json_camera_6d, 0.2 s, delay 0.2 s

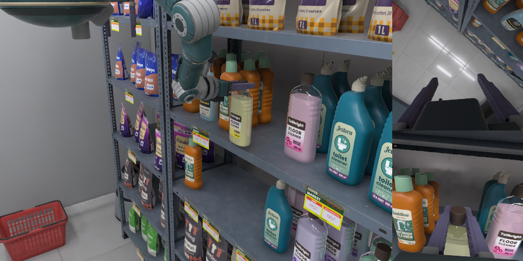R 151 -138 997, 78 -13 61, 62 28 -73, 26. L -253 -328 1116, 0 93 36, 98 7 -19, 80. Camera 1647, 0 -93 -36
{"right": {"position": [0.151, -0.138, 0.997], "rotation": [0.076, -0.951, -0.301, 0.617, 0.282, -0.735], "gripper": 0.026}, "left": {"position": [-0.253, -0.328, 1.116], "rotation": [0.206, -0.357, 0.911, 0.979, 0.071, -0.193], "gripper": 0.080}}

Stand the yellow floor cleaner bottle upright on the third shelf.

{"right": {"position": [0.107, -0.126, 0.965], "rotation": [0.073, -0.950, -0.303, 0.617, 0.282, -0.735], "gripper": 0.001}, "left": {"position": [-0.253, -0.328, 1.116], "rotation": [0.206, -0.358, 0.911, 0.978, 0.071, -0.194], "gripper": 0.080}}
